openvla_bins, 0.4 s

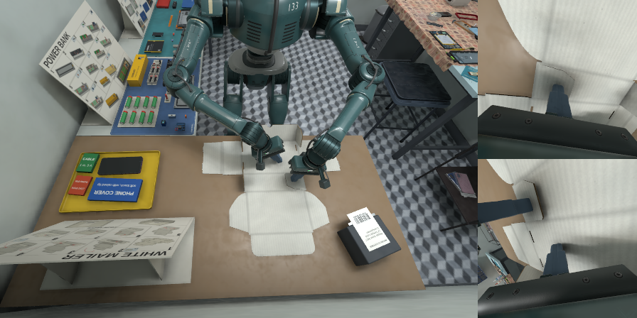R 157 2 834, 56 40 73, -83 32 46, 0. L 206 71 789, -23 51 83, -97 -7 -23, 0. Base. Camera 726, 4 -51 -86

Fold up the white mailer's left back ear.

128 128 128 128 128 128 1 167 112 100 125 102 143 0 128 128 128
